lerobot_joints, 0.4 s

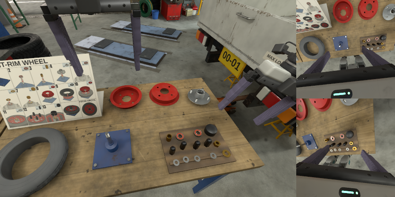R joints 41 86 -31 112 -72 92 -132, 362 -360 1015, 0 33 -94, -37 -88 -31, 128. L joints 122 15 -92 80 119 -101 67, 439 36 1185, 0 0 -100, 0 -100 0, 128. Torso joints 394. Base. Camera 149 -14 1364, 68 -11 -72, -16 -99 0
{"right_j1.pos": 40.8, "right_j2.pos": 85.6, "right_j3.pos": -30.9, "right_j4.pos": 111.8, "right_j5.pos": -71.7, "right_j6.pos": 92.1, "right_j7.pos": -132.0, "right_grip.pos": 100, "left_j1.pos": 121.8, "left_j2.pos": 14.6, "left_j3.pos": -92.4, "left_j4.pos": 79.9, "left_j5.pos": 119.4, "left_j6.pos": -100.6, "left_j7.pos": 67.5, "left_grip.pos": 100, "t1.pos": 393.9, "forward.pos": 0.0, "left.pos": 0.0, "turn_left.pos": 0.0}

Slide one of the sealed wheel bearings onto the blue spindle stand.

{"right_j1.pos": 59.1, "right_j2.pos": 73.0, "right_j3.pos": -53.5, "right_j4.pos": 113.9, "right_j5.pos": -78.2, "right_j6.pos": 90.0, "right_j7.pos": -126.2, "right_grip.pos": 100, "left_j1.pos": 121.7, "left_j2.pos": 14.7, "left_j3.pos": -92.4, "left_j4.pos": 80.1, "left_j5.pos": 119.4, "left_j6.pos": -100.5, "left_j7.pos": 67.5, "left_grip.pos": 100, "t1.pos": 395.0, "forward.pos": 0.0, "left.pos": 0.0, "turn_left.pos": 0.0}
